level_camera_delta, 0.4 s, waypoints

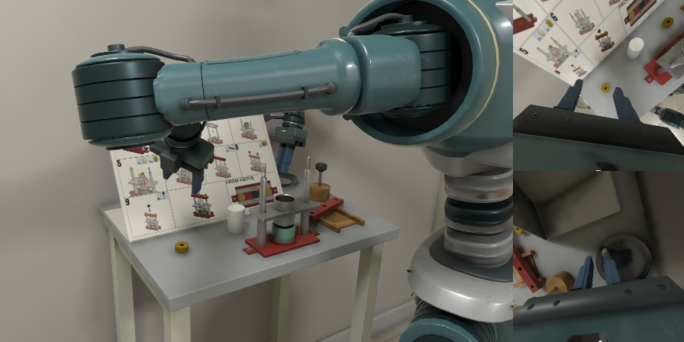R 88 418 1269, -21 93 -30, -47 18 87, 20. L -136 309 847, -9 83 54, 89 32 -34, 56. Base. Camera 473, 1 32 95, 100 -3 0

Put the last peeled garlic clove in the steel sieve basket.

R490536505503502487500 L500500500 B500500500
